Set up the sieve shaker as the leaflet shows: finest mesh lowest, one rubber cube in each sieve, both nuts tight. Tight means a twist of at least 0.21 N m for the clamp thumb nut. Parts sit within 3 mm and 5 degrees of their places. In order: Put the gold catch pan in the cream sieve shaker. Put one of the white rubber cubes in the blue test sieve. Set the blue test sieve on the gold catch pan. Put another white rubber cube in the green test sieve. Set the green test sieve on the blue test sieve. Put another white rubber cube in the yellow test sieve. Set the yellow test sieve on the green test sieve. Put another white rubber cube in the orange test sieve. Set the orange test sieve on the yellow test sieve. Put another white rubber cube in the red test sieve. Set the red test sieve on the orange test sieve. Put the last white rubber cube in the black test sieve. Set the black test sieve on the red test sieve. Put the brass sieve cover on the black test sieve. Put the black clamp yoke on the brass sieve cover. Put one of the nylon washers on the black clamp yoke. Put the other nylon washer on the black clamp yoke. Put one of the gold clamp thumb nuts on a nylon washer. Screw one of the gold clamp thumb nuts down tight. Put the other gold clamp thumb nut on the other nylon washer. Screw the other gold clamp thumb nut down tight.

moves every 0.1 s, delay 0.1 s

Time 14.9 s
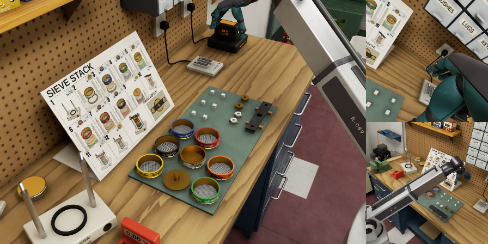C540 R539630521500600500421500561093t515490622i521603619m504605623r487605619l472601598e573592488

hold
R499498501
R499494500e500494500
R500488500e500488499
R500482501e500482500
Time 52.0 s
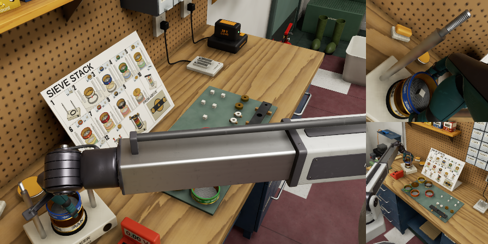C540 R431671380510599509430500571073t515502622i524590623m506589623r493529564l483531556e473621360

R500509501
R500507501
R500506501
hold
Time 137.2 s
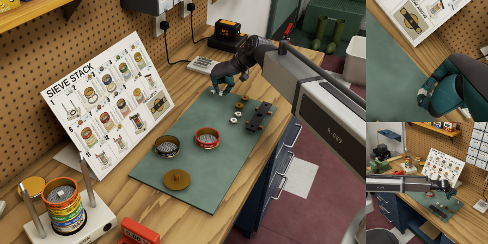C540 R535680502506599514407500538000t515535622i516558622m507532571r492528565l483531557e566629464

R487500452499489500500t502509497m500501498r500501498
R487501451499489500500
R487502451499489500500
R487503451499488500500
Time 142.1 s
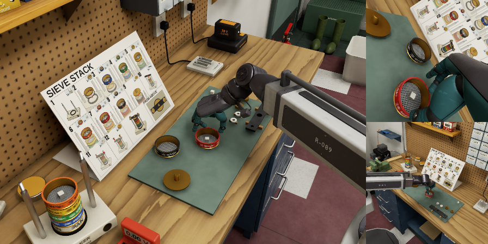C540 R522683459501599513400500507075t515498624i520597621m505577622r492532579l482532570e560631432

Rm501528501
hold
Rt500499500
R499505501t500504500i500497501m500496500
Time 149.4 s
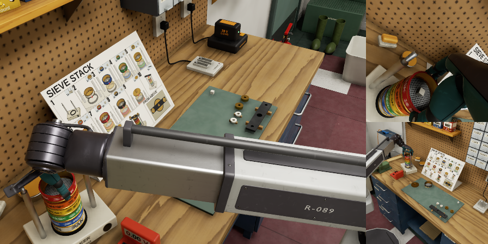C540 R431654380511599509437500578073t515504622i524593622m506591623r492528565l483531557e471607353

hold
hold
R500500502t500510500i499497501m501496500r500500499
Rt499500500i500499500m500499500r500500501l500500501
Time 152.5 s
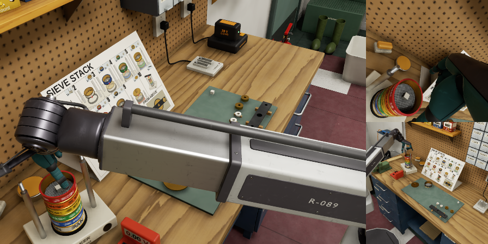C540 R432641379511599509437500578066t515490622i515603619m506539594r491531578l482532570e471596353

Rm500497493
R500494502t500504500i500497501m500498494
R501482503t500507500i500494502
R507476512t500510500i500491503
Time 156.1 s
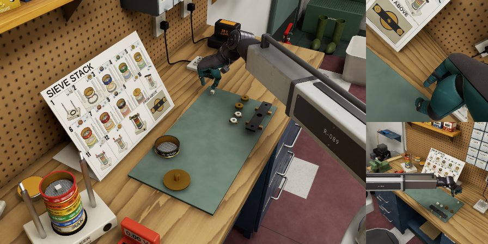C540 R529681521506599511414500550010t515528622i515568623m506536587r491531578l482532570e558630481

R518514526500498500500
R510509515
R503503506
R500500501501500499500
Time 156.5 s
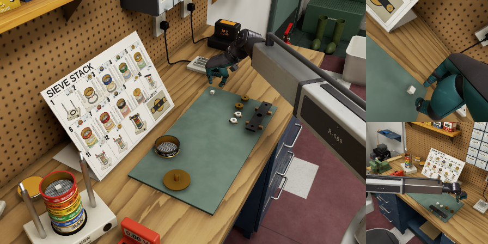C540 R534686529506599511413500549010t515528622i515568623m506536587r491531578l482532570e562634488

R500500500
hold
hold
R499500500
R498500499
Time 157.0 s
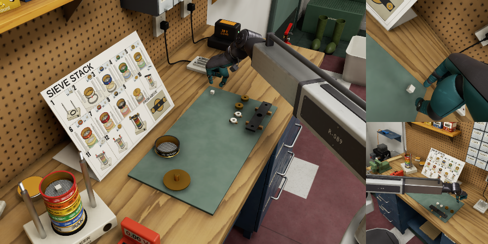C540 R534686529507599512413500549010t515528622i515568623m506536587r491531578l482532570e562634488

hold
R499500499
hold
hold
R494508498500502500500
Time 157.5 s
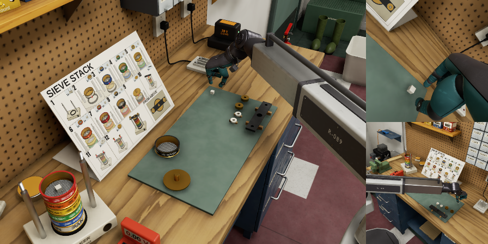C540 R534686528507599512413500549010t515528622i515568623m506536587r491531578l482532570e562634488

R490515496500503500500
R491519497500502500500
R496517499500501500500
R499511500
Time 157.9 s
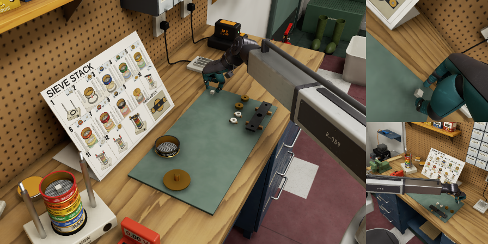C540 R531692527507599512414500551010t515528622i515568623m506536587r491531578l482532570e559640487

hold
hold
Rt500502500i500497500
Rt500506500i501494499
R499500500
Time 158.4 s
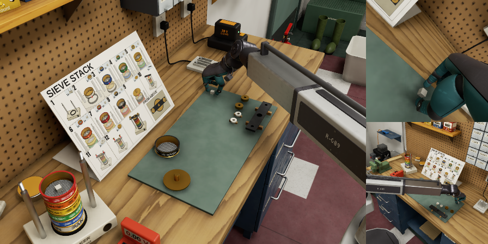C540 R531693527507599512414500551008t515529622i515566623m506536587r491531578l482532570e559641486

Rt500505500
Rt500505500i500501500
Ri500498500
Rt500502499i499504501
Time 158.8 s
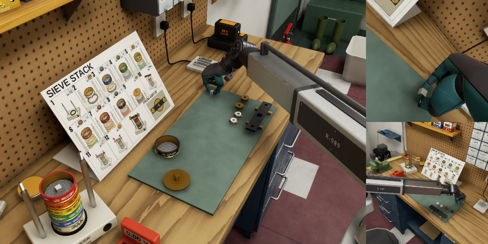C540 R531693527507599512414500551000t515535622i516562622m506536587r491531578l482532570e559641486

Rt500506497i500498500m500499497r500499496l501499498
Rt501508496i501496499m501498496l501499496
Rt501509497i501492498m501498496r500499496l502499496
Ri501492498m500498496r500499496l502500496
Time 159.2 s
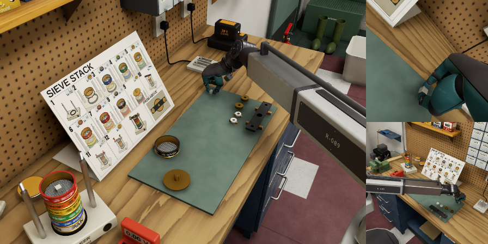C540 R531693527507599512414500551000t515539620i516563622m506535584r491531575l482531567e559641486

Rm500498496r500499496l501500496
Rm500498496r500499496l501499496
R500498500m500499496r500499496l501499496
R499487500m500499496r500499496l501500496
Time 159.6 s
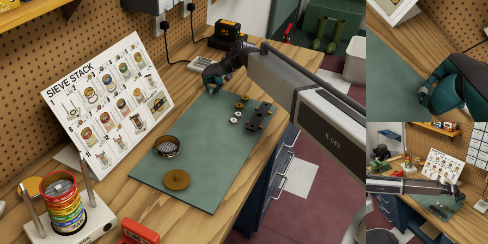C540 R531693527507599512414500551000t516539621i516562622m507533580r492529572l484531562e559640486

R498476497m500499496r500499496l500500497
R491473483500502500500m500499496r500499496
R483475467500503500500m500499496r500500496l500500498
R477483456500503500500
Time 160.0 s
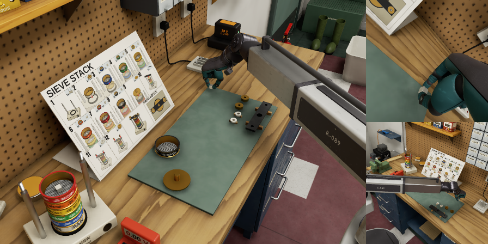C540 R529684523507599512415500553000t516539621i516562622m507532575r492528567l483530558e556632479

R475489451500504500500m500500497r500500497
R474494449500504500500
R474497449500504500500
R474499449499504500500m500500498r500501498
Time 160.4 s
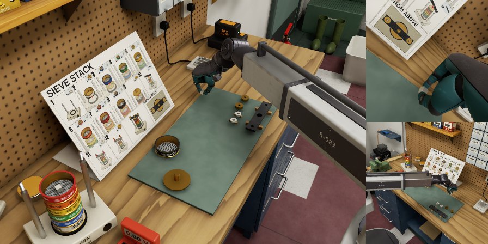C540 R518680502508599512418499557000t516539621i516562622m507532572r492528565l483531556e548629458

R474500450499504500500
R474500450499504500500
R474501450500504500500
R475502450500504499500
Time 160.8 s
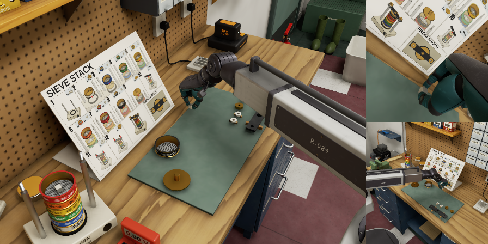C540 R507680481508599511422499563000t516539621i516562622m507532570r492529565l483531556e539629437

R475503450499504499500
R475506451499504500500
R476509455500504500500
R482510466500503500500
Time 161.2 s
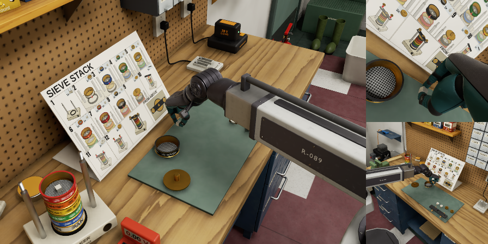C540 R497682460510599511426500567000t516539621i516562622m507532570r492529565l483531556e530630418

R488510477499502500500
R494507489
hold
hold
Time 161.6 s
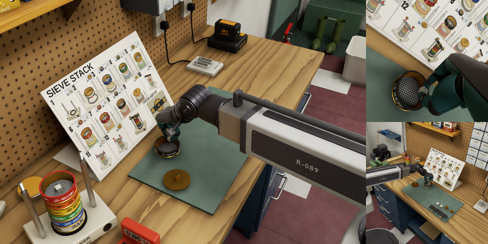C540 R492685451510599510428500569000t516539621i516562622m507532570r492529565l483531556e527632412

hold
hold
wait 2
R500500502
hold
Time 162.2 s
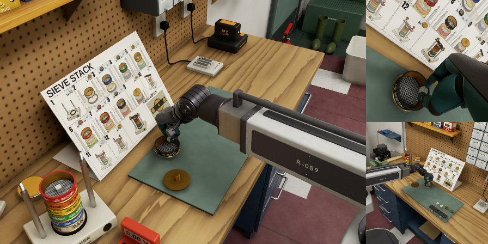C540 R492685451510599510428500569000t516539621i516562622m507532570r492529565l483531556e527632413

hold
hold
R496508498t501506498i501494499l500500501
R492515496m500500501l500500502
R493519496t500505499i500495499
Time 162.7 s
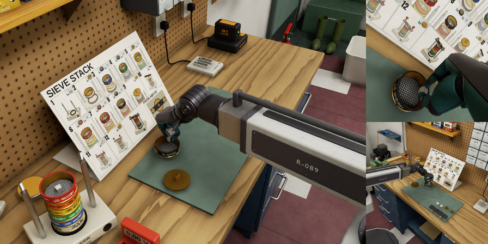C540 R491687451510599510428500569000t516539621i516563622m507532570r492529565l483531556e526635412

R497518498m500501502r500501500l501500503
R499511500500500501500m500501502
Rt501504499i501496500
Rt500501500i500499500m500499500r500500499l500500499
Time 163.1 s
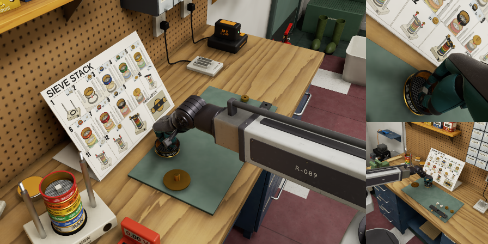C540 R490693450509599510428500569000t515539622i516563622m507533572r492530566l483531558e526639412

Rt500499500i500501500m500499499r500499499
hold
Rt500499499i500501500m500500499
Ri500501500
